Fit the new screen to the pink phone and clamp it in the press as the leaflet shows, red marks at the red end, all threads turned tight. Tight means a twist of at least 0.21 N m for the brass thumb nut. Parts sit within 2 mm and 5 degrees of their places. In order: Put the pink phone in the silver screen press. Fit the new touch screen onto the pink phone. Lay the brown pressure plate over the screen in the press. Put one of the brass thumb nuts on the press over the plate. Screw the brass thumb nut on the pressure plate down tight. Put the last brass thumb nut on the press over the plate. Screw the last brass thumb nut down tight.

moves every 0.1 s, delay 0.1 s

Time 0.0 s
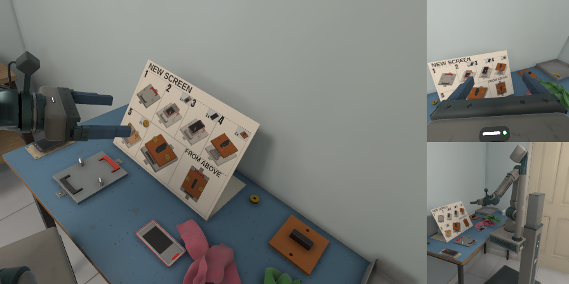C540 R468586367585526546549493413110e443514277

hold
R505507496499503502500
R512518490498507505466
R520533484496515511500
R524545478495524517500
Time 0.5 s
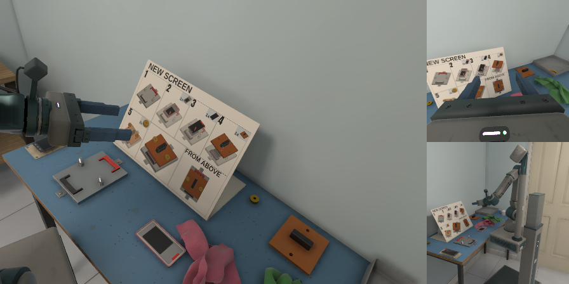C540 R471591365586530540544493411076e443514278

R524550476495530522500
R521551476497532525500
R518549477500533526500
R516548480503534526500
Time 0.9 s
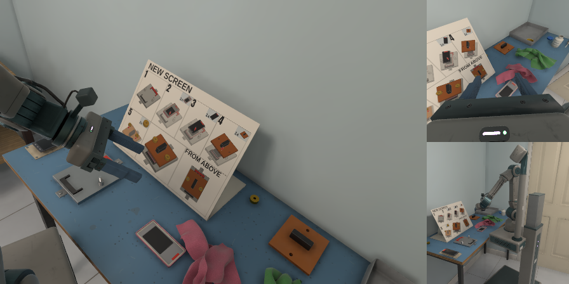C540 R481610355582558502506496400076e442514290

R514548482506534525500
R513549483509533524500
R512551484512532522500
R512553487513530520500
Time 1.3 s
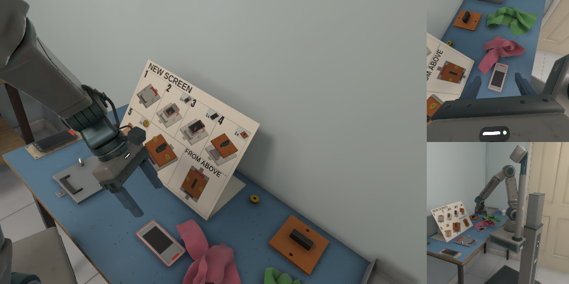C540 R486630348552582476460498408076e445516302

R510549490511524515500
R507540494508515509500
R503525497504507504500
R501511499
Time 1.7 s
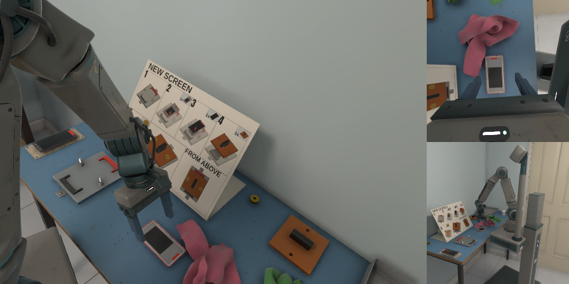C540 R490648345528593476435500424076e452519314

hold
hold
R505510501
R511522502
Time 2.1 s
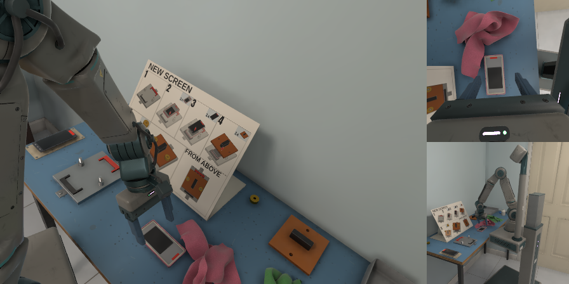C540 R490650345527593476435500424076e453520317

R511531502500501500500e508516534
R506531501e506517533
R502525500e503514526
R501518500e503510518
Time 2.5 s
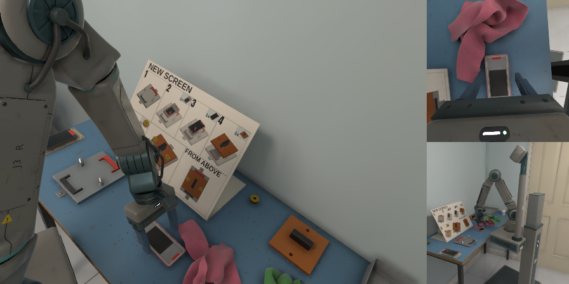C540 R493662345527593476434500425076e455526328

R500509500e501505509
Re500501503
hold
hold
R500500500500500501460
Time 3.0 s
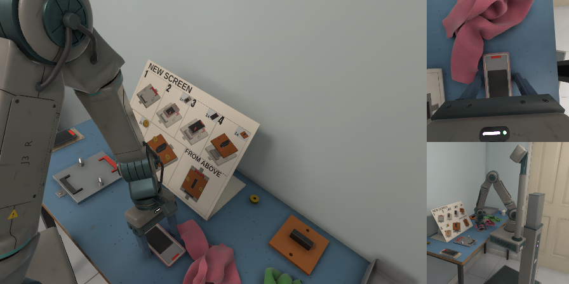C540 R494665345527593476434500425076e456529333

R500500500500500501460
R501500500500500500460
R500500500500500500490
R499492500500499500490
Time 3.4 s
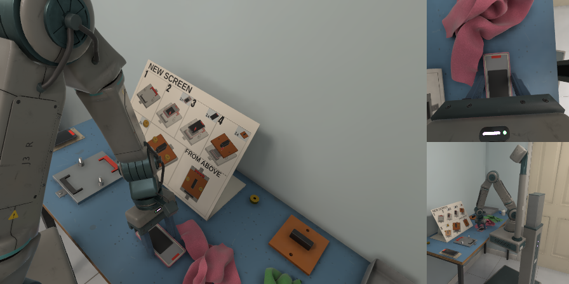C540 R494665345527593476434500425058e456529333

R499478501500498500490
R493465507501491500500
R483457517500481500500
R471458527500472500500
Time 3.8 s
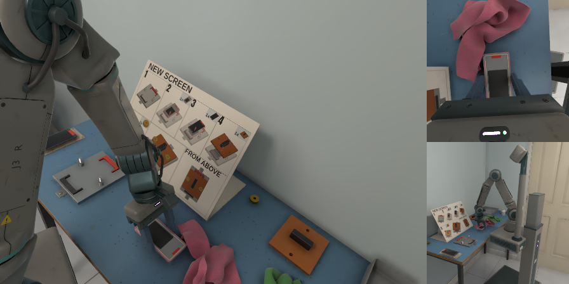C540 R493658346528594478438500422058e455524325

R462465535500466499500
R457475541500462499500
R454483544500459500500
R452490545500458500500
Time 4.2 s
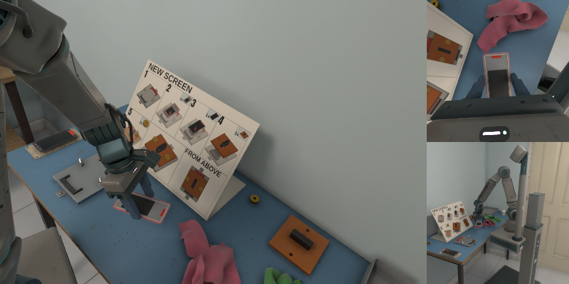C540 R479643359536593492478500402058e447518311

R451494545500458500500
R450498546500459500500
R450502545500460500500
R451507543500463500500
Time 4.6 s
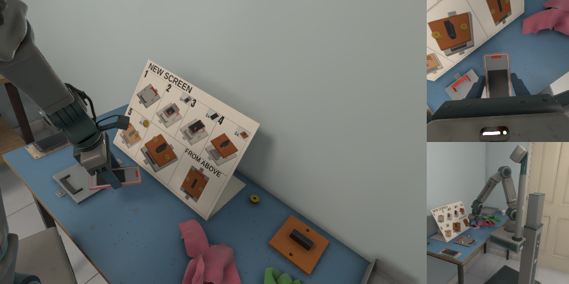C540 R459640377534593513536500407058e444518313

R453511541501468500500e490510526
R462516533501477501500
R475520521501486501500
R488518510500493501500
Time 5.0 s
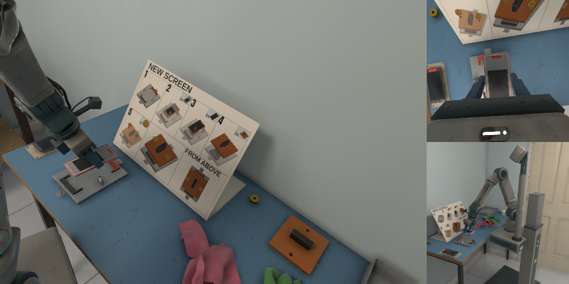C540 R440645393525593526573500431058e440522322

R496510504500498500500
R500503501
hold
hold
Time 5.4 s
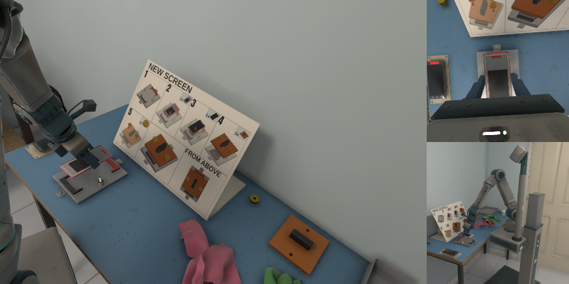C540 R436649395523593528577500436058e438525327

hold
hold
R501507501500501500500
R501516502
R501522502500501500500
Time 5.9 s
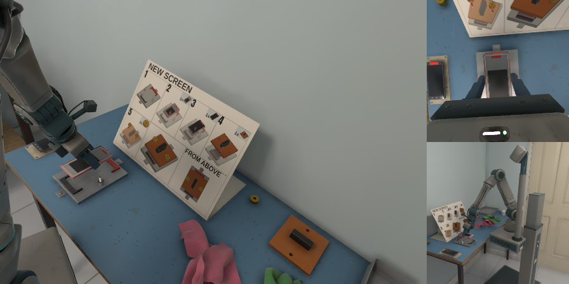C540 R437650395523593528576500435058e438525328

R500521501
R500513500
R500505500
hold
